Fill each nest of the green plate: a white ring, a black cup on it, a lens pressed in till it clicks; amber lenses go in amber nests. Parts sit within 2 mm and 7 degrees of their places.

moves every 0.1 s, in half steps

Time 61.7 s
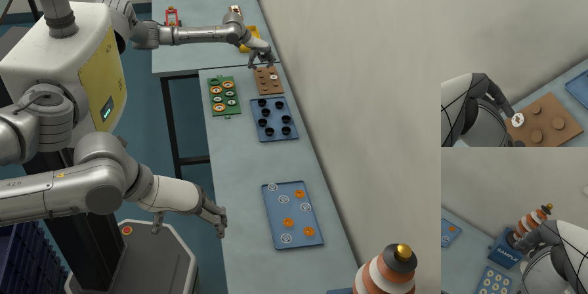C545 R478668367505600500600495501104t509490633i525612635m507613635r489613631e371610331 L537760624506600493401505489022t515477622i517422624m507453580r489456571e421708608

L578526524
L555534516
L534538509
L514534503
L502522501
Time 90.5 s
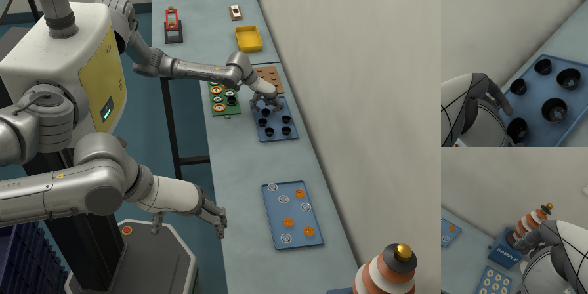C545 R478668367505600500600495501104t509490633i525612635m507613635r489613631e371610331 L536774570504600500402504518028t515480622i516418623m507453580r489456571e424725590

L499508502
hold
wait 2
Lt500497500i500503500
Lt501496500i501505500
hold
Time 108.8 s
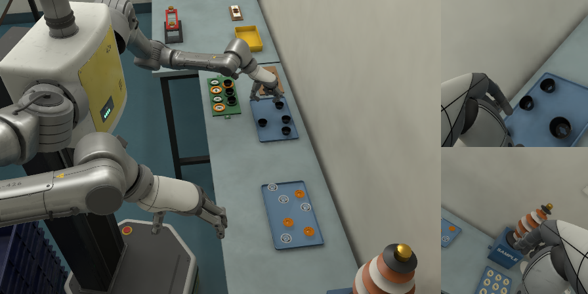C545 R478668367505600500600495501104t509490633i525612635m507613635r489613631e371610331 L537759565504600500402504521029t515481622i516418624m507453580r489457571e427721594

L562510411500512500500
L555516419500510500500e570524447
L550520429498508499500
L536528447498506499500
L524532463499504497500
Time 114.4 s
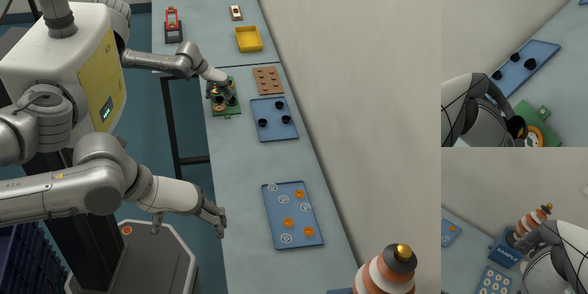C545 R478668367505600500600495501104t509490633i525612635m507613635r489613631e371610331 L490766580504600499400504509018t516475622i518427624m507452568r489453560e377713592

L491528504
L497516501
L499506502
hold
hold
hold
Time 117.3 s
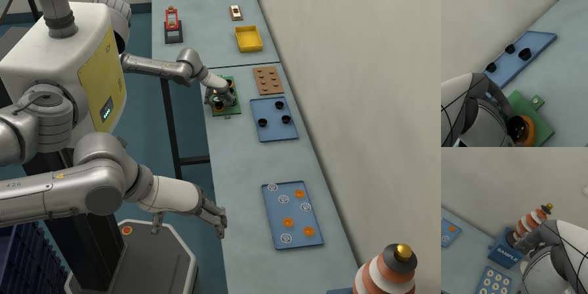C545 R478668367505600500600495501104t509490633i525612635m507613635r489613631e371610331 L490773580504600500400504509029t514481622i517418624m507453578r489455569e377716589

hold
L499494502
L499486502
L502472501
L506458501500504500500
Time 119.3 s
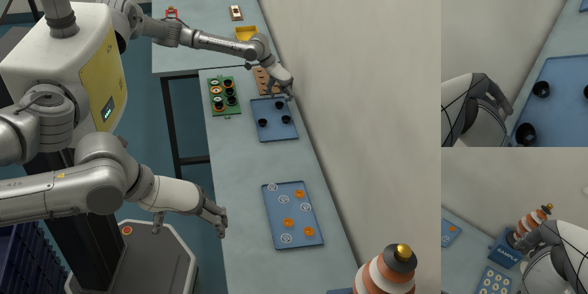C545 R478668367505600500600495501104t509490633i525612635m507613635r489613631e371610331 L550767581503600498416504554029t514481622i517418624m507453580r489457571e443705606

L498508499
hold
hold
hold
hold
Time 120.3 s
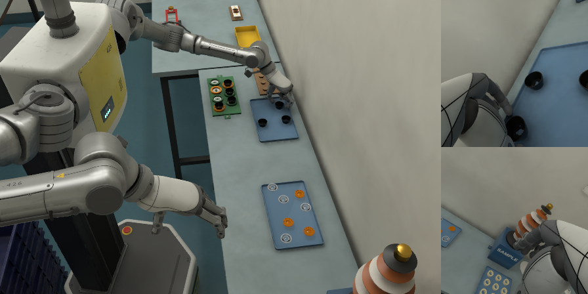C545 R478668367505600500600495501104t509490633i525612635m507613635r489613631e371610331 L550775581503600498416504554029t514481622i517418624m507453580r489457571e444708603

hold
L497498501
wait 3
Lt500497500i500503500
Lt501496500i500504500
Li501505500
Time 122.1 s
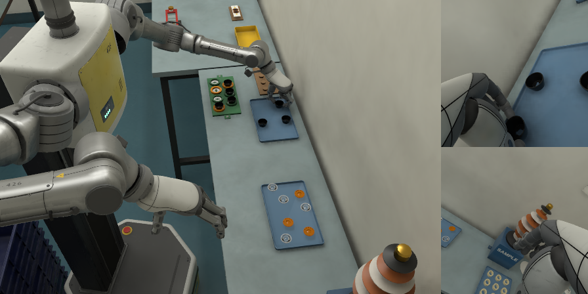C545 R478668367505600500600495501104t509490633i525612635m507613635r489613631e371610331 L551773581503600498416504554020t515476622i517427623m507453575r489457567e444707604

L496460500498498499500t500494499m500500497r500500497
L483448502498494499500t500494499m500500497r500499497
L462442507500488500500
L438446514500482500500t500494499m500500497r500499497
L413458519499478502500
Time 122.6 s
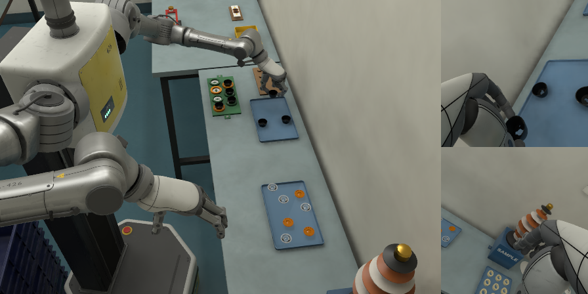C545 R478668367505600500600495501104t509490633i525612635m507613635r489613631e371610331 L542761583504600499411504545019t515476622i517427623m507452571r489455562e434704609

L395472523499472502500t500494499m500500497r500499498e387504512
L386484525500468500500e376516494
L385494524500464500500t500494499m500499498r500498499
L385500524499464502500
L385506524499466502500
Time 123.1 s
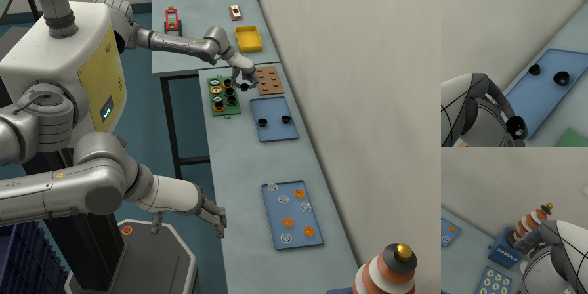C545 R478668367505600500600495501104t509490633i525612635m507613635r489613631e371610331 L513757589504600499402504517020t515476622i517427623m507452568r489453560e403706608

L386512525500468500500
L395520523500470500500
L407528520499476502500
L431534515501484503500
L456540510502488501500
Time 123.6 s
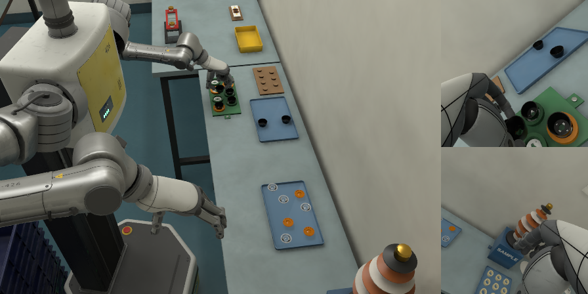C545 R477668367505600500600495501104t509490633i525612635m507613635r489613631e371610331 L490764594504600500400504496020t515476622i517427623m507451568r489453560e377709596

L477540506
L489530503500496500500
L497518501
hold
hold
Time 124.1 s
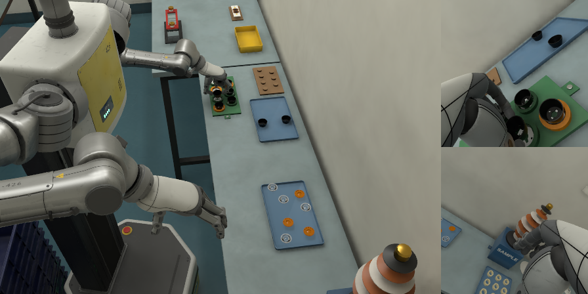C545 R478668367505600500600495501104t509490633i525612635m507613635r489613631e371610331 L488769595504600500400504493020t515476622i517427623m507451568r489453560e374712591

hold
L497510501
L497520501
L498520499
L498514499
hold
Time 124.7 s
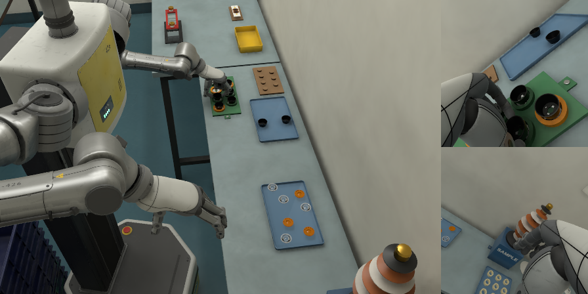C545 R478668367505600500600495501104t509490633i525612635m507613635r489613631e371610331 L488773594504600500400504494020t515476622i517427623m507451568r489453560e374713590

hold
hold
L500496500
hold
L502496501
hold
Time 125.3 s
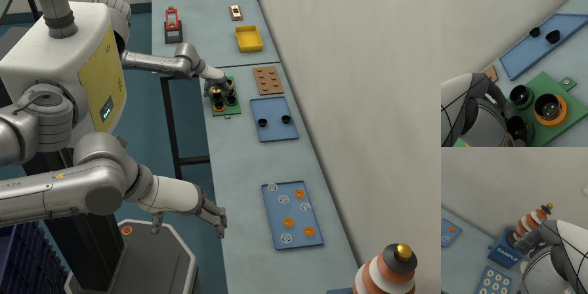C545 R478668367505600500600495501104t509490633i525612635m507613635r489613631e371610331 L488773594504600500400504493020t515476622i517427623m507451568r489453560e375713590

L500502500
L499504502
hold
hold
hold
Lt500497499i500503499
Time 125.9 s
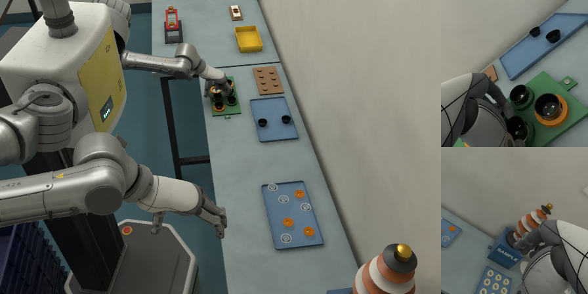C545 R478668367505600500600495501104t509490633i525612635m507613635r489613631e371610331 L489773595504600500400504494020t515476622i517427623m507451568r489453560e375714590

Lt500499500i500501500
Lt500501500i500499500
Lt500501500
Lt500501500i500499500
Lt500501500i500499500
Lt499505500i499495499m500500501
Lt499505501i499493500m500501506r500502505
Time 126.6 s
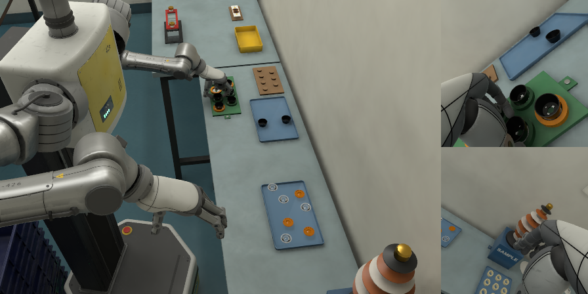C545 R478668367505600500600495501104t509490633i525612635m507613635r489613631e371610331 L489773595504600500400504494026t515480622i517422623m507452568r489453561e375714590

Lr500503507
Lt500501500m500500506r500503507
Lt500499499m500500506r500501506
Lm500501506
L498494499r500500503
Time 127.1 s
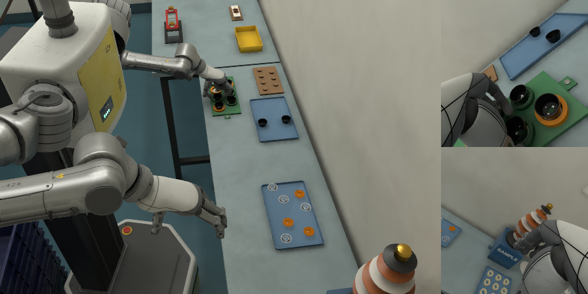C545 R478668367505600500600495501104t509490633i525612635m507613635r489613631e371610331 L489773595504600500400504493029t515481622i516418624m507453579r489456570e375714590

L498486499
L501474498500502500500
L506458497500506500500
L525450488500512500500
L547450476500520500500
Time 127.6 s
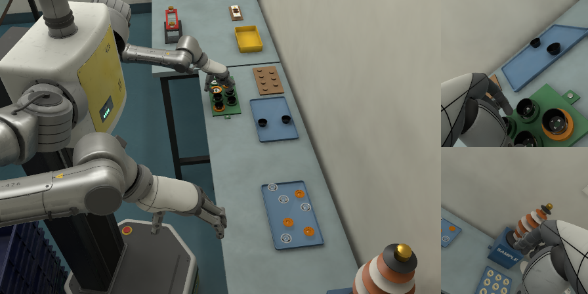C545 R478668367505600500600495501104t509490633i525612635m507613635r489613631e371610331 L492764592504600500400504499029t515481622i516418624m507453580r489457571e376710595

L569458465500528500500e574484556
L583468456499534502500e596484559
L588478455499538502500e606480555
L588486455500540500500
L583492456498540499500
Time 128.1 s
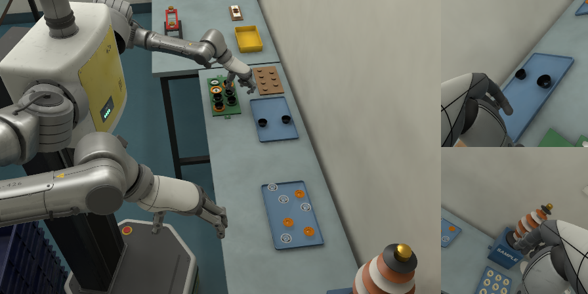C545 R478668367505600500600495501104t509490633i525612635m507613635r489613631e371610331 L514758581503600500405503531029t515481622i516418624m507453580r489457571e401705608

L580494457498540499500
L580496457498540499500
L580498457498540499500
L583502456498540499500e611488496
L587506454498540499500
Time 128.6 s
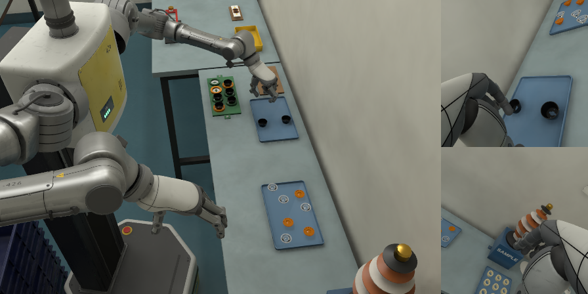C545 R478668367505600500600495501104t509490633i525612635m507613635r489613631e371610331 L535759569502600498422503563029t515481622i516418624m507453580r489457571e430699613

L587510452498536499500
L584516454499532497500
L569524460499526497500
L550532470501520498500
L529532484500512500500
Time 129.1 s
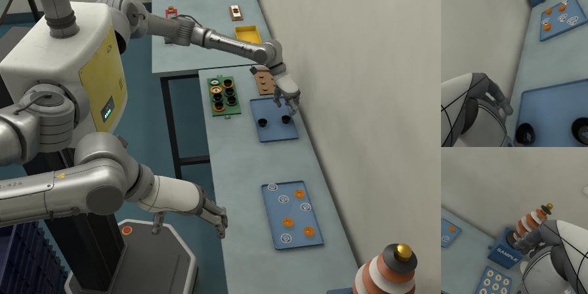C545 R478668367505600500600495501104t509490633i525612635m507613635r489613631e371610331 L554765559502600497440504580029t515481622i516418624m507453580r489457571e455701604

L511526492
L501516498
L497506501501500498500
hold
hold
hold
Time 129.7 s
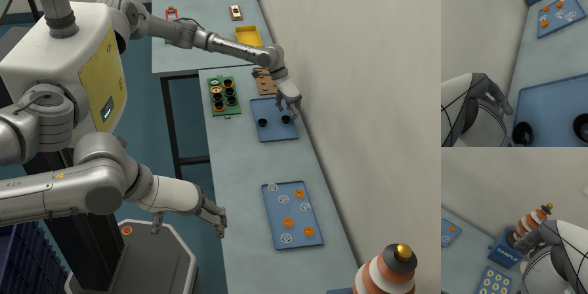C545 R478668367505600500600495501104t509490633i525612635m507613635r489613631e371610331 L554768559502600497441504581029t515481622i516418624m507453580r489457571e457703601

L502506501
L503516499
L501524498
L500526500
L500520500
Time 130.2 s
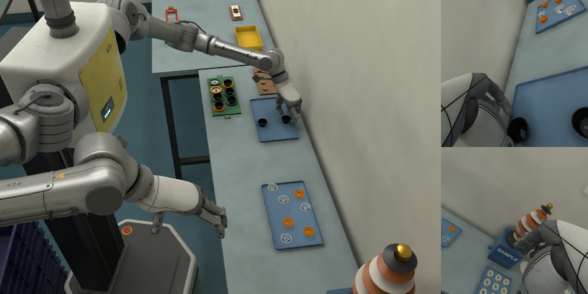C545 R478668367505600500600495501104t509490633i525612635m507613635r489613631e371610331 L555774559502600497441504581029t515481622i516418624m507453580r489457571e458705599

L498512499
L497504501
hold
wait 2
Lt500497500i500503500
Lt501496500i501505500
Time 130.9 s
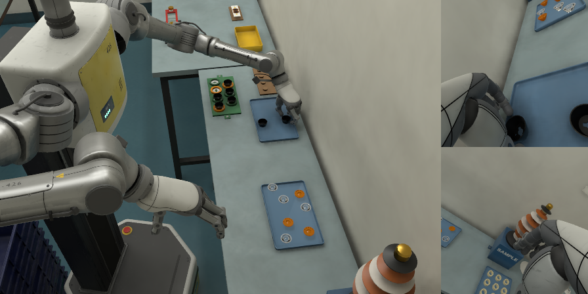C545 R478668367505600500600495501104t509490633i525612635m507613635r489613631e371610331 L555775559502600497441504581027t515480622i516419624m507453580r489457571e458706598

Li501505500
Lt501497500i501505500
Lt500497500i500505500
Lt500496500i500505500
Lt499500500i500501500
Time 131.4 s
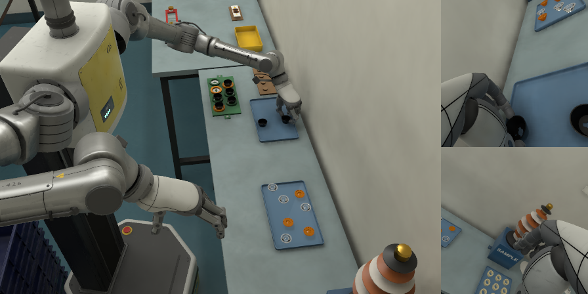C545 R478668367505600500600495501104t509490633i525612635m507613635r489613631e371610331 L555775559502600497441504581020t515476622i517425624m507453580r489457571e458706598

Lt500497499i501503498m500500499r500500499
Lt500496499i501505498m500500496r500500497
Lt500495499
L498496499t500494499m500500496r500500497
L498488499t500494499i500505499m500500497r500500497
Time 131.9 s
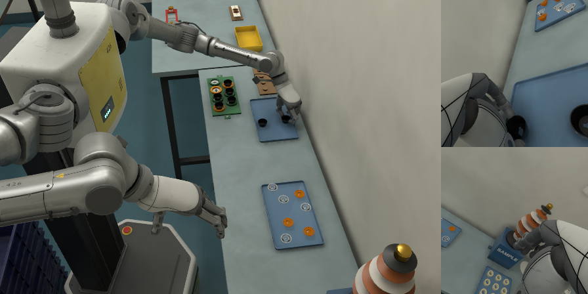C545 R478668367505600500600495501104t509490633i525612635m507613635r489613631e371610331 L555775559502600497441504581019t515475622i518426623m507453575r489457568e458706599

L497474501t500494499m500500497r500500497
L496458503500498500500t500494499m500500497r500500497
L485448510500494500500
L467446523498488499500t500495499m500500497r500499497
L445452538498480499500t500495499i501506498m500500497r500499497
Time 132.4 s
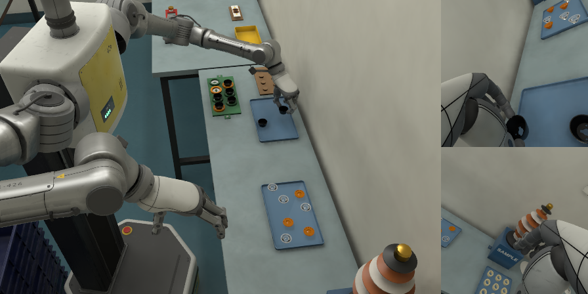C545 R478668367505600500600495501104t509490633i525612635m507613635r489613631e371610331 L551763562503600497436504577019t516475622i517426623m507453571r489456563e453701604

L426462553500474500500t500495499m500499497
L412472562499468502500t500495499r500499498
L408482564499464502500t500495499e385488536
L408490564500460500500t500494499m500499499r500498499
L411494563500460500500
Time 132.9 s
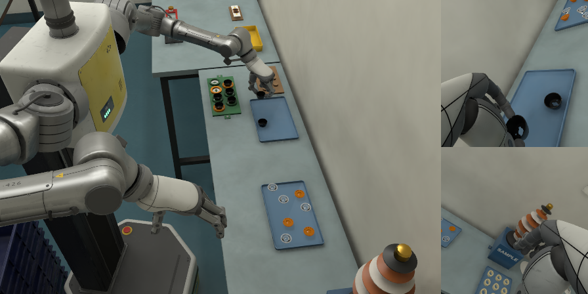C545 R478668367505600500600495501104t509490633i525612635m507613635r489613631e371610331 L529758578504600498416504554019t516475622i517426623m507452568r489454561e426697615

L412498562500460500500
L415502561500460500500
L414504563500460500500
L411506563500460500500
L407510566502460501500e394518461
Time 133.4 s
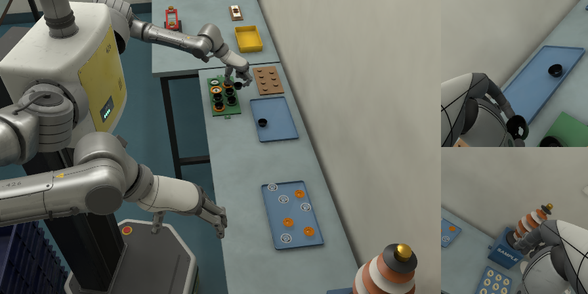C545 R478668367505600500600495501104t509490633i525612635m507613635r489613631e371610331 L507758594505600499402505521019t516475622i517426623m507452568r489453561e397698613

L407514566501462503500e399518456
L414518563499466502500
L422526556500472500500
L440532543502480501500t500495499
L460538528502486501500
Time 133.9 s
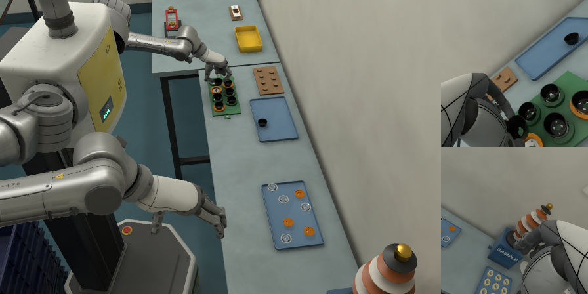C545 R478668367505600500600495501104t509490633i525612635m507613635r489613631e371610331 L489764608504600500400504496020t516475622i517426623m507452568r489453561e376701603

L478536515502492501500
L490530506t500494499
L497518501t500494499
Lt500495499
Lt500495499
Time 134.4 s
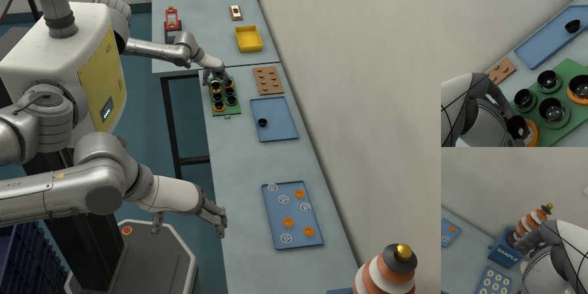C545 R478668367505600500600495501104t509490633i525612635m507613635r489613631e371610331 L487769609504600500400504494020t516475622i517426623m507452568r489453561e374704599

Lt500495499
Lt500494499
L499504502t500494499
L501516503t500495499
L501520503t500495499
L499516502t500495499
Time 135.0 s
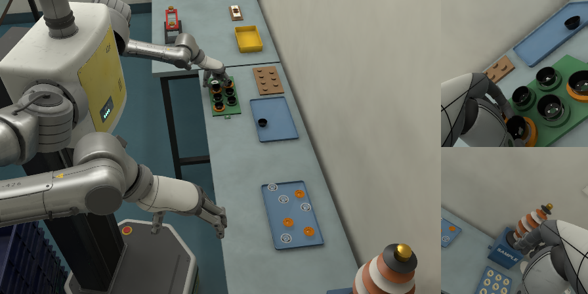C545 R478668367505600500600495501104t509490633i525612635m507613635r489613631e371610331 L487772609504600501400504494020t516475622i517426623m507452568r489453561e375705599

L499510502t500494499
Lt500494499
Lt500495499
L498498499t500495499
Lt500495499
Lt500494499
L500496500t500494499
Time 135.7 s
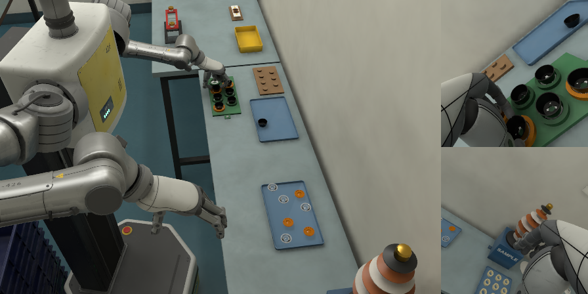C545 R478668367505600500600495501104t509490633i525612635m507613635r489613631e371610331 L487773609504600501400504494019t516475622i517426623m507452568r489453561e375706598

L498494499t500494499
Lt499495499
L496500500t499495499
L497504501t499494499
L498504499t499494499
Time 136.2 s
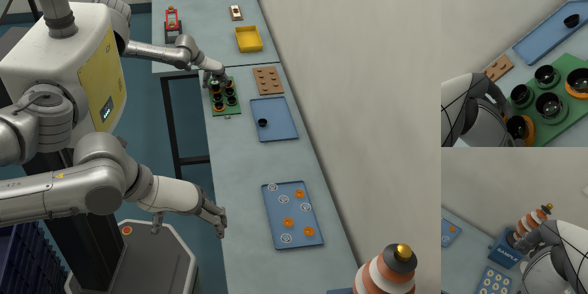C545 R478668367505600500600495501104t509490633i525612635m507613635r489613631e371610331 L487773609504600501400504494019t516475622i517426623m507452568r489453561e375706598

Lt499494499
Lt499495499
Lt499495499
Lt499494499
Lt500495499i501505499
Lt500498500i501502500
Lt500501500i499500500
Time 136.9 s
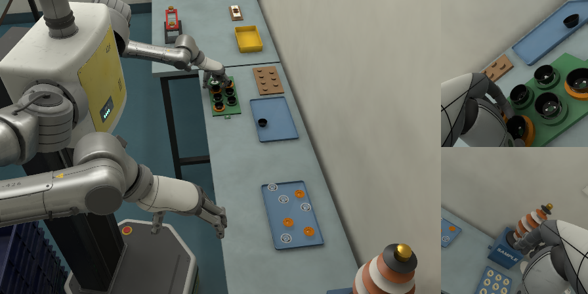C545 R478668367505600500600495501104t509490633i525612635m507613635r489613631e371610331 L487773609504600500400504494020t516475622i518426623m507452568r489453561e375706598

Li500499500
Lt500501500
Lt500501500i500499500
Lt500502500i500498500
Lt499506501i499493500m500501502r500501502
Lt499505501m500501506r500502505
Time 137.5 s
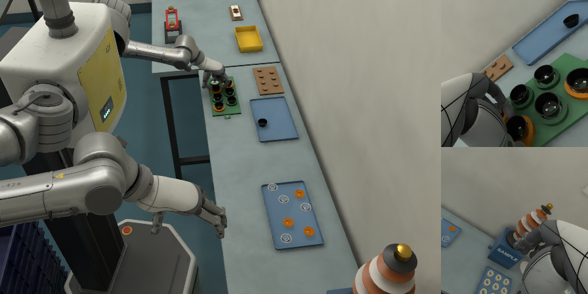C545 R478668367505600500600495501104t509490633i525612635m507613635r489613631e371610331 L487773609504600501400504494025t515479622i517422624m507452568r489454561e375706598

Lt499502500i499496500m500502508r500503507
Lm500501508r500502507
Lm500500506r500501505
Lr500500503
L499492502m500499502r500500502
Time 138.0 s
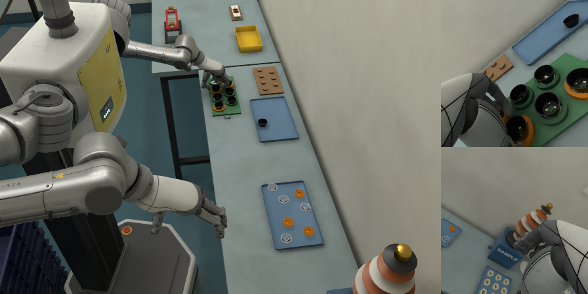C545 R478668367505600500600495501104t509490633i525612635m507613635r489613631e371610331 L487773609504600501400504494029t515481622i516418624m507453579r489457570e375706598

L499484502
L502468496500502500500
L506454489500508500500
L521448475500516500500
L538450455498526499500
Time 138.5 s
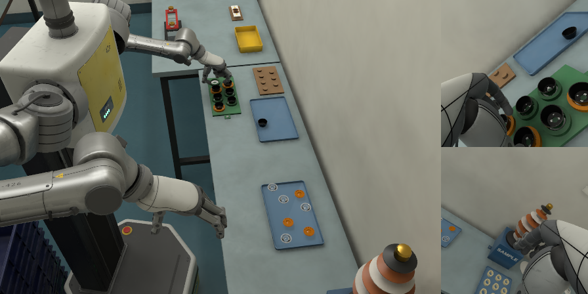C545 R478668367505600500600495501104t509490633i525612635m507613635r489613631e371610331 L489765607504600501400504500029t515481622i516418624m507453580r489457571e376701603

L552460437498534499500
L559472429500538500500
L558482431500540500500
L555488432500540500500
L551494435497540501500
